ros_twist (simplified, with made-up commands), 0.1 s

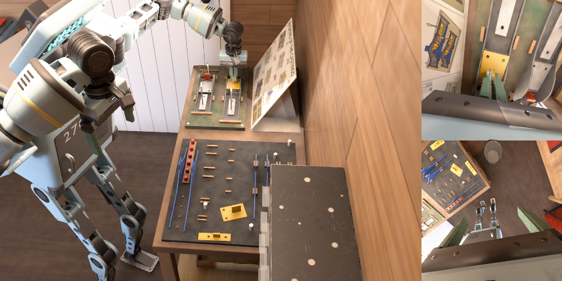R 396 -171 490, 0 0 -100, 0 -100 0, 110. L 305 639 77, 3 -6 -100, -93 -38 0, 5. Base. Camera 932 -653 1124, -36 61 -70, 88 47 -5

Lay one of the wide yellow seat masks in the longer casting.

right_twist: {linear: {x: 0.000, y: 0.000, z: 0.000}, angular: {x: 0.00, y: 0.00, z: 0.00}}
right_gripper: {position: 0.110}
left_twist: {linear: {x: 0.002, y: 0.000, z: -0.030}, angular: {x: 0.00, y: 0.00, z: 0.00}}
left_gripper: {position: 0.000}
cmd_vel: {linear: {x: 0.000, y: 0.000}, angular: {z: 0.00}}
